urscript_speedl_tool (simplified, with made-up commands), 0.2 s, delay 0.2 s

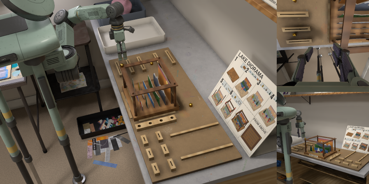R -173 923 1464, 2 100 -9, 22 -10 -97, 61. Base. Camera 1126, -6 63 77, 100 9 0

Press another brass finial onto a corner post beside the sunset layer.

speedl(in_tool([0.028, -0.193, 0.099, -0.20, 0.01, 0.08]), a=5)
rq_move(126)
set_base([0.000, 0.000, 0.00])
